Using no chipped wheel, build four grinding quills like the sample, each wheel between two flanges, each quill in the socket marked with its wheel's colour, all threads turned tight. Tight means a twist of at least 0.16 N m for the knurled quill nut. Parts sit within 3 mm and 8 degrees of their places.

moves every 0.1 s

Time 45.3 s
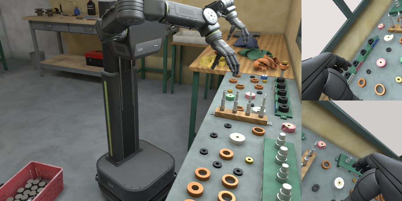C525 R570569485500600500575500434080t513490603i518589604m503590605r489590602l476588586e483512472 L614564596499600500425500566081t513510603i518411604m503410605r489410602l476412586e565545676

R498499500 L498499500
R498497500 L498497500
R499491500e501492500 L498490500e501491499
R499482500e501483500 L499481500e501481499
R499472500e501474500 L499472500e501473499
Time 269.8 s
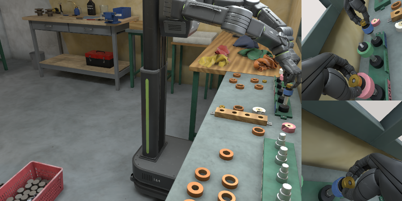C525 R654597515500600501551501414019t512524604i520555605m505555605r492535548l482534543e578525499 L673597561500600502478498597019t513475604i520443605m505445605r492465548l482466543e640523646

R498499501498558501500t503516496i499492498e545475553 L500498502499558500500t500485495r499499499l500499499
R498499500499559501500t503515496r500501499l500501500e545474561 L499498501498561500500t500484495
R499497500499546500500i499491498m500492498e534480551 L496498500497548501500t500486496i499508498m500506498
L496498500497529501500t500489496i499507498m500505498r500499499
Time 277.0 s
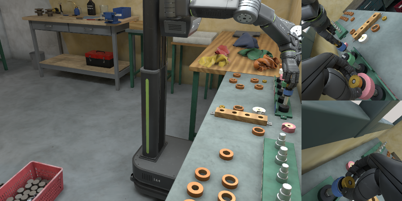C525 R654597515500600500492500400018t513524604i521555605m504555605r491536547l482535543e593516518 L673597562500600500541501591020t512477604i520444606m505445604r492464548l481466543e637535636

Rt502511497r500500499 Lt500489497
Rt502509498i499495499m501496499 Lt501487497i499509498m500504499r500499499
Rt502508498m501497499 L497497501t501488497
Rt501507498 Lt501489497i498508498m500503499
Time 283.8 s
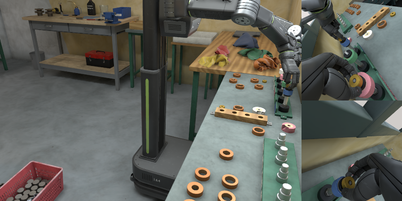C525 R654597515500600500499500400019t512523604i520555605m505555605r492536547l482536543e590517514 L674597562500600501534499594019t513475604i520443605m505446605r491465547l482465543e638535639

R499497501i499496499r500500501 L496498500498514500500
R498498501500505500500t502507499i499495499 L497498500t500490497i499508498
Rm500497499r500500501 Lt500489497m500503499
R499498501t502506499i499496499
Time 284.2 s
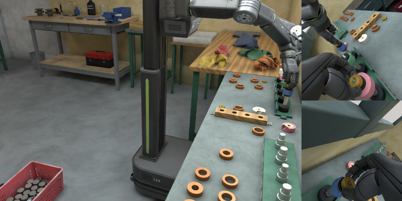C525 R654597515500600500492500400020t512523605i520554606m506555606r492535548l482535544e593516518 L673597562500600499541501591019t512475604i520443605m505446605r492464547l482465543e637536635

Rt502505499m500498499l501500501
Rt502504499i499497499r500500501
Rt502503499r500499502l501499502
Rm500498499r500499502l500499502
Rt502505499i499496499r500499502 L497497500
Rt502508499i499495499m500496499
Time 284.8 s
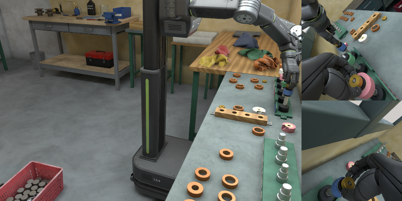C525 R654597515500600500492500400020t513522604i520555606m506556605r492534551l482534546e593516518 L673597561500600500541500591019t512475604i520443605m505446605r492464547l482465543e637536635

Rt502511497i499494498m499495498r500501498l500501499
Ri499493498r500500498l501501498
Rt502509498i499494498
Rt502507498r500501498l500501498
Rr500501498 Lt501490497
Rt501504499i499497499m500498499r500500499 Lt500495499i500504500m500501500
R498498501500499500500t500501500i500499500m500499500r500499501l500500501 L498497501500499500500t500499500i500501500m500501500
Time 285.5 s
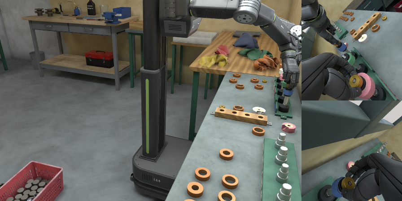C525 R654597515500600500492500400020t513522604i520555605m505555605r492535548l482535543e593516518 L673597561500600500541500591019t512476605i520443606m505446605r492464547l482465543e637536635

R498498501500492500500t500499500i500501500m500501500 L498497501500492500500t500501500i500499500m500499500
R498498501500478500500t500499500i500502500m500502500 L498498501500479500500t500501500i500498500m500498500
R498499501500462500500t500498500i500502500m500503500 L498498501500465499500t500502500i500498500m500497500
R498499500500448500500t500498500i500503500m500503500l501499500 L498499501500451499500t500502500i500497500m500497500
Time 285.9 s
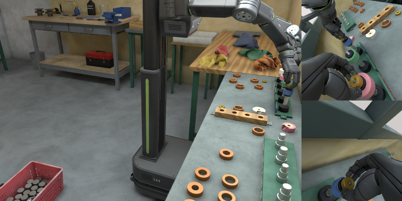C525 R654597515500600500517500401024t513521604i520557606m505558605r492535549l482535545e591514514 L674597562501600501518499598024t512478605i520441606m505443605r492464547l482465543e638534641

R498500501500440500500t500496500i500505500m500504500r500500502l500500501e469497457 L497498500500445500500t500504500i500496500m500496500e508465524
R498499501500437500500t500497500r500499504l501498503e462508452 L496498499499445501500i500498500
R498499501500437500500e459515453 L495499500498447501500i500500499e504466500
R498499499500436500500m501501500r500500504l500500502e459514459 L496499500498445501500t501502500i500501500r500501503l500502502e501484497
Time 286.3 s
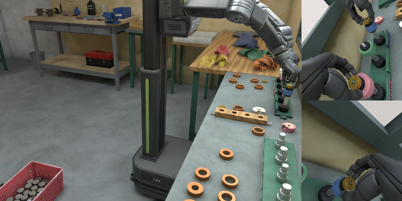C525 R654597516499600500575501434031t513518604i520561606m505561605r492534553l482533547e581513501 L673597562500600502460498592030t512481605i520439605m505440605r492464547l482465543e640523646

R498499499500433500500r500500502l500500501 L497499500498441500500m500499500l500502504
R498499500501433500500r500500502l500500501e470505475 L500497500498436499500
R498499500501436499500l500500501 L501497499498433498500r500500502
R499498499501443498500l500500501e487508489 L501497499498431498500l501500502
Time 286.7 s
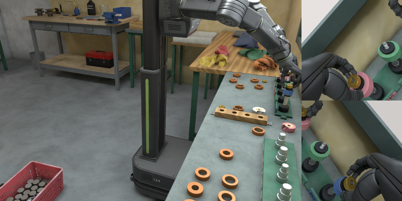C525 R653597516497600499600503499031t512517604i520562606m506562605r492534555l482533548e571515492 L672597562499600501412498547031t513482605i520439606m505439605r492465551l482467546e640523643

R501497498501450497500l500500501 L501498499499431498500r500500502e490509453
R502497499501452498500e489539494 L499499500500435499500e487498445
R502498500501451498500e493551500 L498499500501441499500r500500502l500500501e485489441
R500499500501445499500l500500501 L498499501501443500500l500500502e479486439
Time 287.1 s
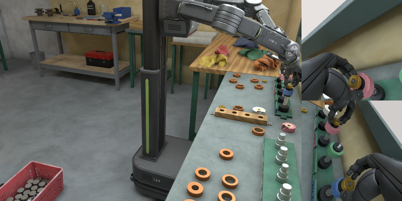C525 R654597515498600498587502550031t512517604i520562606m506562605r492534555l482533549e568523489 L673597561500600499402500480031t513482605i520439606m505439605r492465553l482467548e637524628

R498499500501438499500 L498500502502440500500r500500502e470488432
R498498502502440499500 L499499502501444500500m501500500e466491433
R498498504502457498500 L499497500500460499500l500500501
L499495499r500501501
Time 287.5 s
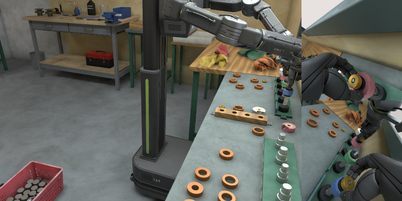C525 R654597515500600500546501589031t512517604i520562606m506562605r492534555l482533550e574533496 L673597561500600500426500432031t513482605i520439606m506439605r492465554l482467550e629520610

L498495500500491500500
R498498502500497500500
R499499502
hold
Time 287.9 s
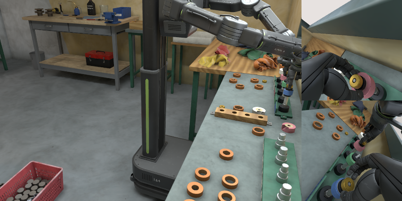C525 R654597515500600500542500591031t512517604i520562606m506562605r492534555l482533550e575534497 L673597561500600500429500429031t513482605i520439606m506439605r492466555l482467550e627520607

hold
R499499501
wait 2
L500500502
hold
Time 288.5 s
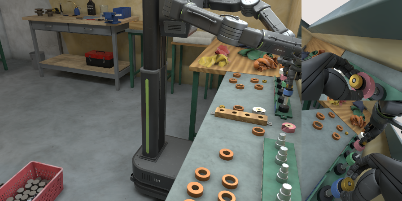C525 R654597515500600500542500591031t512517604i520562606m506562605r492534555l482533550e575534497 L673597561500600500430500429031t513482605i520439606m506439605r492466555l482467550e627520607

hold
hold
Rt500501500i499497500m500498500 L499499502t500498500i500503500m500501500
R499499501t500505500i499494500m500494500 Lt500494500i500506500m500505500
R499499501500501500500i500494500 L499499503499501500500i500506500
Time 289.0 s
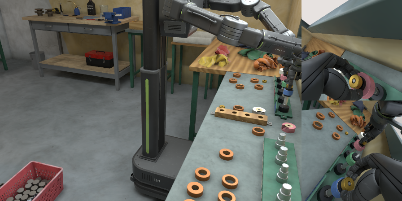C525 R654597515500600500542500591026t513520604i520558606m506558606r492534555l482533550e575534497 L673597561500600500429500429025t513479605i520442606m506441605r492466555l482467550e627520607

R499499501500503500500i500495500m500495500 L500499502499503500500t500495500m500505500
R499499502500515500500t500501500i500498500m500499500 L499499502500515500500t500494499i499504499m500502500e509499514
R499499502499529500500t501512497i499494498m499494498r500500499l501500499 L499499502500530500500t501483495i498509497m499506498r500500498l500500498
R499499501499545500500t502523492i499489496m499489495r500500498l500500498 L499499502500547499500t502479492i498512496m499508496l501500498e523489540
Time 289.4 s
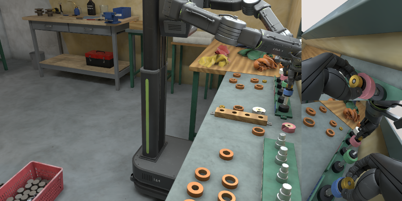C525 R654597515499600499558501582020t512523604i520555605m505555605r492534555l482533550e573533495 L673597562500600500418500443019t513476604i520444606m505445605r492466554l482467549e630519611

R499499501499556499500t503525490i498488495m499488494l501500498 L499499501499559500500t501487496i499508498m500504498r500500497e526492552
R499498502500559499500t503523492i498488496m500488495r500500497l500500498 L498498501499564500500t501487496i499511497m500505498l501499498e526504561
R498498504501557498500t503520493m500490496l501500498e494469491 L499497501499565500500t501485496i499512497r500500498e521510562
R498498504502555498500t503518494i498489497r500500498 L499497501499564499500r500500498l500500498
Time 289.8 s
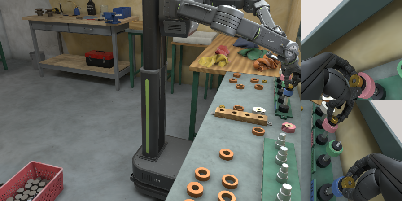C525 R654597515498600497594503533018t512524604i520554605m505555605r492534552l482533547e567524489 L673597562499600501400499507018t513476604i520444606m505446604r492466552l483466547e637518628

R498498504502555498500t503517495i499491498m500491497r500500498l500500498 L499497501499563499500
R500498502501558497500t503514496i499492498m500493498r500500498l500500498 L498498501499562499500t501487496i498509497m500503499r500500498l500500498
R500498501500561497500t503513497i499493498r500500498e507509507 L498498501499562500500t501490497i499508498m500502500r500500498e504491526
R501498500499564497500t503509497i499494498m500495498r500500498l500500498 L498498502499560500500t500493498i499506498m500501500r500500498l500499498
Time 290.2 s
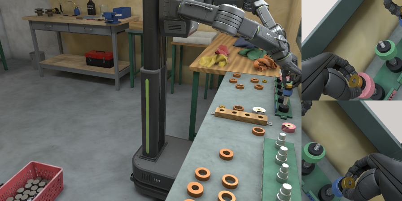C525 R654597515499600500596501472018t512523604i520554605m505555605r492533550l482533545e568523490 L673597562499600502427498568019t512476604i520443606m505445604r492466549l482467545e640517641

R501498500499566498500t503508498i499495499r500501498e531512525 L500498501498554500500t500494499i499506499m500501500r500499498e501506514
R500498501499566499500t502507498i499496499m500496499l500501499e538503532 L501498501498549499500t501495499r500499499l500499499
R499498502499562499500t502509498i499495499l500501499e542492537 L502498500498547499500t502494498i499508498e498546515
R499498502499557500500t502511497m500495498r499501499e543484542 L501498501498549499500i499507498r499499500
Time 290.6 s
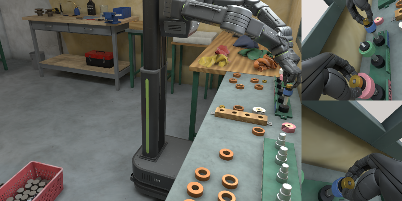C525 R654597515500600500557500418019t512523604i520554605m505555605r492534548l482534543e577525498 L673597561500600502473498596020t513477605i520444606m505445605r492465548l482466544e640521646

R499499501499557500500l500501499e544480549 L500498502499555500500t501494499i499506499m501500500
R498499501499560501500t503510498e545477558 L500499503499562500500t500493499r500499501l500500501
R499498501499552500500r500501499e538482555 L498499501498554501500t500490498i499508498m500502500r500499500
R499497501499534500500t503511497i498493498 L496499500497537501500l500500499
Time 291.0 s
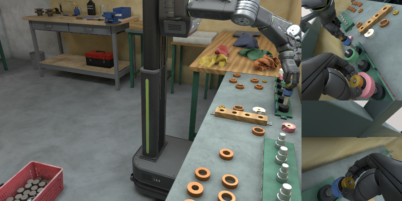C525 R654597515500600500501500400019t512523604i521554605m506555605r491535547l482535543e590518513 L674597562500600501531499595019t513476605i520443606m505445605r492464549l482466544e638534640

Rr500501500 Lt499494498i499507498m500501499r500500499l500500499
Lt500496499i499505499m500499500
Lt500497499r500501501l501500502
R498498501500501500500 Lt501496499r500501502
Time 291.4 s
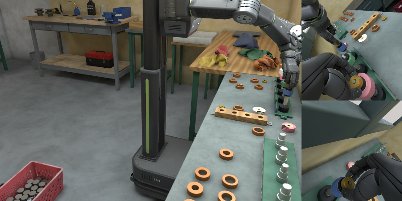C525 R654597515500600499493499400019t513523604i520554605m506555605r492536547l482535543e592516517 L673597562500600500541500591021t512477605i520444606m505444605r492465549l482466544e637535635

Lm500501500l501501502
Lt501495499r500500502
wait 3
L497498501i500506498
hold
hold
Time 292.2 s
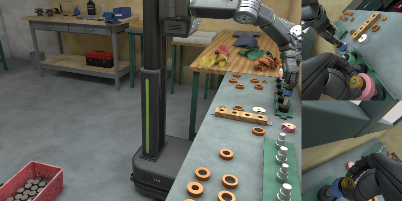C525 R654597515500600499492499400019t513523604i520554605m506555605r491536547l482535543e592516517 L673597562500600500541500591020t512477605i520444606m505445605r492465551l482467546e637535636

Lt501494499
Lt501493499r500500499
L498499501l500499499
Rt502508498i499495499m500496499 Lt501495499i499504499
R499498501500499500500t500502500i500499500m500499500 L498499501500499500500t500499500i500501500l501500500
R499498501500495500500t500499500i500501500m500501500 L498499501500495500500t500501500i500499500m500499500r500500501l500501501
R499498501500482500500t500499500i500501500m500501500 L498498501500483500500t500502500i500499500m500498500
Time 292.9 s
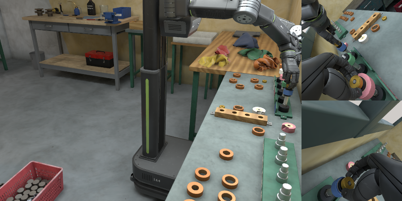C525 R654597515500600499494499400021t512522604i520555606m506556606r491536547l482535543e592516517 L673597562500600500540500592021t512478605i521443606m505445605r492465550l482466545e637535636

R498499500500468500500t500498500i500502500m500502500 L498498501500469500500t500502500i500498500m500497500
R498499500500453500500t500498500i500502500m500502500e483483474 L499498501500456499500t500503500i500497500m500497500
R498499501500443501500t500496500i500504500m500504500e474492463 L498498500500447499500t500504500i500495500m500496500r500500501l500500501
R498499501500439501500t500497500e464505454 L497498500499445500500t501503500i500497500r500501502
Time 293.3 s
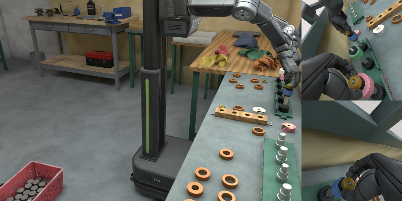C525 R654597515500600499535499406026t512520604i520558606m506559606r491536547l482535543e588512510 L674597562501600502501498600028t512481605i521440606m505441605r492465551l482467546e639531645

R498499501500439500500i500503500r500500501l500500501 L495499499498447501500r500501503l500500501
R498499500501438499500r500499504l500500502e460514457 L495499500498447501500m500499500l500500501e502478499
R498499500501434499500r500499503l500499503 L496499500498443501500l500500501
R498499500501433500500r500499505l501498505e466506471 L499498500498438500500r500500502l500500501
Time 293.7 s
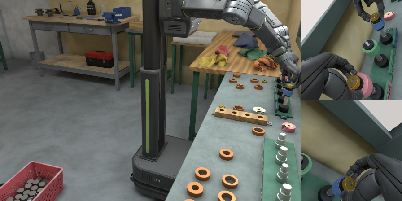C525 R654597515499600500586501449030t512518604i520561606m506561606r492535550l481535545e576514496 L672597562499600503445497584031t513483605i521439606m505439605r492466554l482467547e640522646

R498499500500435500500r500499504l500499503e475506480 L501497499497435498500l500500501
R499498499500441499500r500499504 L502497499498434498500l501500502
R500498498501449498500l500500501e490511492 L501497499499433498500e492512458
R502498498501453498500l500500501 L500499500500435499500e489503449
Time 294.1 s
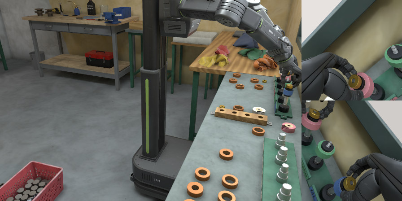C525 R653597515497600499599503514031t512518604i520561606m506561606r492534554l481534548e570515491 L673597562499600500404499529032t513483605i521439606m505439605r492466555l482467549e639525639

R502498499501452498500r500500501l501499502e490547496 L498499500500439499500i499500500e486494443
R501498500501448498500 L498499501501442499500e481485440
R498498500501442499500e509550514 L498499501501441500500e476486436
R498498501502437499500l500500501 L499499502502439500500e466489431
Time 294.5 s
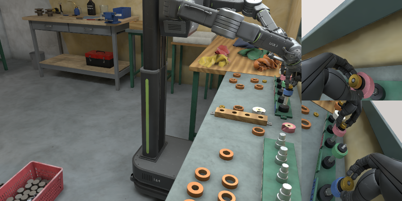C525 R654597515498600498578503563031t512518604i520561606m506561606r492534555l482533549e568528491 L673597562500600499406500465032t513483605i520439606m505439605r492466556l482467550e635522622

R498499503502448499500 L499498501501451500500e468494441
R499498504502467498500
hold
R498498503500494499500 L498497501500495500500
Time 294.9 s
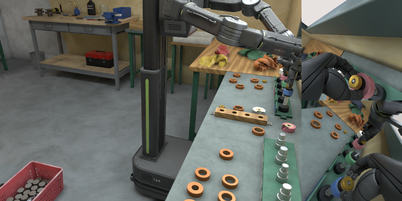C525 R654597515500600500543500590031t512518604i520561606m506561606r492534555l482533550e575534497 L673597561500600500428500430032t513483605i520439606m505439605r492466556l482467550e628519608

R498499502
L498499501
hold
hold
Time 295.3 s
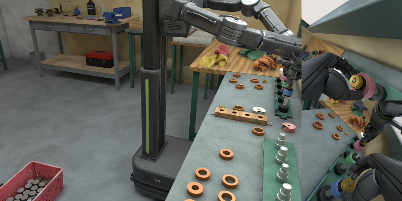C525 R654597515500600500541500591031t512518604i520561606m506561606r492534555l482533550e575534498 L673597561500600500430500429032t513483605i520439606m505439605r492466556l482467550e627520607

hold
L499499502
L500499502
hold
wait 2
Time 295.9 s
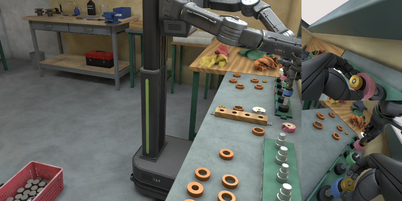C525 R654597515500600500541500591031t512518604i520561606m506561606r492534555l482533550e575534498 L673597561500600500430500429032t513483605i520439606m505439605r492466556l482467550e627520607

Rt500501500i500496499m500498499 Lt500497500i500503500m500502500
R499499501500501500500t500505500i500493499m500494499 Lt500494500i500506500m500505500
Ri500494500m500495500 L499499502499501500500i500507500
R499499501500504500500m500496500 L499499502499503500500t500495500m500505500
R499499502500515500500t501500500i499500500m500501500 L499500502499516500500t501492498i500505499m500503499r500500499e510497516
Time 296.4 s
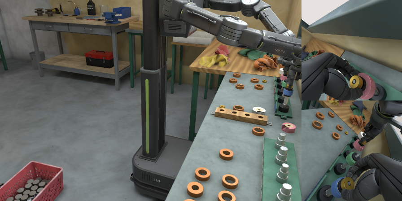C525 R654597515500600500543500590022t512521604i520555606m506556605r492534555l482533550e575534497 L673597561500600500429500430023t513478605i520443606m505444605r492466556l482467550e628519608

R499499502500529500500t501513497i499494498m499495498r500500499l500500499 L499499502500531500500t501485496i499507498m500505498r500500497l500500498
R499499502499544500500t503525491i498488496m499489495r500500497l501500498 L499499501500547499500t501486496i499507497e523490540
R499499502499555500500t503526490i498487496m499488495 L499498501499559500500t500489497i499509498
R499498502500558499500i498487495l501500498e486463484 L498498501499563500500t500491498r500500498l500500498e525506561
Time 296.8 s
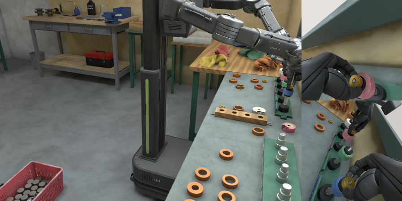C525 R654597514499600498574503567018t512525604i520555605m505555604r492534553l482533549e568531491 L673597562500600500406500465019t513476604i520443606m505445604r492466553l482467548e633516618

R498498503502556498500t503524491i498485495m500487495r500500498l501500498e495466491 L498498501499563500500t500490497i499509498m500504499r500500498e522512562
R498498504502554498500t503521492i498486496m500488496r500500498 L499498501499561499500t500489497r500500498l501500498
R498498503502555498500t503520493i498488496m500490496r500500498l500500498 L500498501499561499500t500491498i499508498m500503500r500500498l501499498
R499498502501558498500t502515496i498492498m500493498r500500498l500500498 L499498501499561499500t500493498i499506498m500501499r500500498
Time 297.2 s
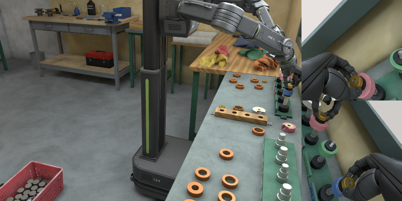C525 R654597515498600499599502513018t512524604i520554605m505555605r492534551l483533546e567522489 L673597562500600501405499531019t513476605i520444606m505446605r492466551l483467546e639518636

R500498501500561498500t502511497i499494498m500494498r500500498 L498498502499562500500t500494499m500501500l500499499
R501498501500564498500t502507498i499495499m501496499r500500498l500500498e522512517 L498498502499560500500t500496499i500504499m500499500r499499499
R501498500499566498500t503506499i499496499m500497499r500501498 L500498502498554499500t501495499i500505499m500501500r499499500l500500501e502505514
R500498501499566499500l500501499e538504532 L501498500498549499500t501494499i499507499
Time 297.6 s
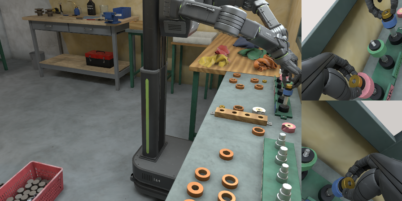C525 R654597515499600501586501449019t511523604i520554605m505555605r492534549l482533544e572525492 L673597562499600502444498583020t512476605i520443606m505444605r492466549l482466545e640516644

R499498501499562499500t503509498i499495499m500496499e541494537 L501498500498548499500t501493498i499508498m500503499e499547513
R499499502499558500500r500501499e544485543 L501498501499550499500i499506498l500500499
R498499501499558500500l500501499 L500498502499556500500t501494499m500501500
R498499501499561501500i499495498e545479558 L500499503499562500500t500495499i499505499l500501500
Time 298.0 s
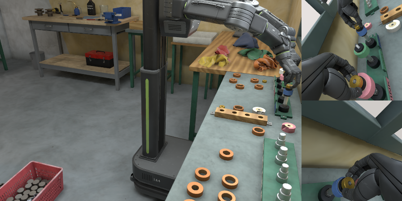C525 R654597515500600501538500407019t512523604i520554606m505555605r492535548l482534544e583522504 L674597562501600502493498600020t513477605i520444606m505445605r491465550l482466545e639530646

R498498501499552501500t502508498r499501499e538479556 L497499501498555501500t500492498i499507499m500501500
R499497501499535500500t502507498 L496499500497537501500t500491497i499508498m500502499r500499499l501500500
Rt502509498i499494499 Lt500492498i499507498l500499499
Rt502512497i499493498m500494498 Lt500495499i499506499m501500500
